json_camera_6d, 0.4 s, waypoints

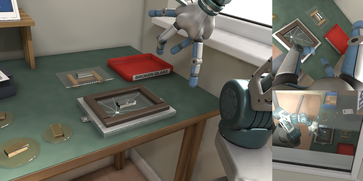R 91 -116 699, -49 52 70, 77 -12 63, 35, tips 0 -26 158, 124 0 138, 0 29 158, -124 0 138. Camera 1203, 8 -88 -47
{"arm": {"position": [0.091, -0.116, 0.699], "rotation": [-0.408, -0.848, 0.339, 0.769, -0.119, 0.628], "gripper": 0.035, "thumb": [0.000, -0.026, 0.158], "index": [0.124, 0.000, 0.138], "middle": [0.000, 0.029, 0.158], "ring": [-0.124, 0.000, 0.138]}}

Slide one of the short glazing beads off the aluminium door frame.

{"arm": {"position": [0.078, -0.094, 0.717], "rotation": [-0.440, -0.790, 0.427, 0.787, -0.110, 0.607], "gripper": 0.025, "thumb": [0.000, -0.024, 0.157], "index": [0.124, 0.000, 0.139], "middle": [0.000, 0.023, 0.157], "ring": [-0.124, 0.000, 0.139]}}
